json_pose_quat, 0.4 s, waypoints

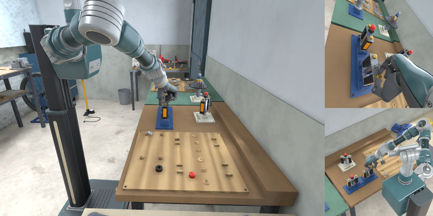R 458 -25 105, 0 0 -100, 52 85 0, 6, tips 18 32 106, 18 62 108, 7 43 70, -10 40 61, -21 40 56. Base. Camera 498 -869 440, -6 92 -38, 100 7 1
{"arm": {"position": [0.458, -0.025, 0.105], "rotation": [0.002, 0.271, 0.963, -0.001], "gripper": 0.006, "thumb": [0.018, 0.032, 0.106], "index": [0.018, 0.062, 0.108], "middle": [0.007, 0.043, 0.070], "ring": [-0.010, 0.040, 0.061], "little": [-0.021, 0.040, 0.056]}, "base": [0.000, 0.000, 0.000]}

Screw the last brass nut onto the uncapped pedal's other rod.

{"arm": {"position": [0.457, -0.026, 0.104], "rotation": [0.002, 0.282, 0.959, 0.000], "gripper": 0.001, "thumb": [0.018, 0.036, 0.106], "index": [0.018, 0.057, 0.108], "middle": [0.006, 0.043, 0.075], "ring": [-0.010, 0.040, 0.066], "little": [-0.021, 0.039, 0.060]}}
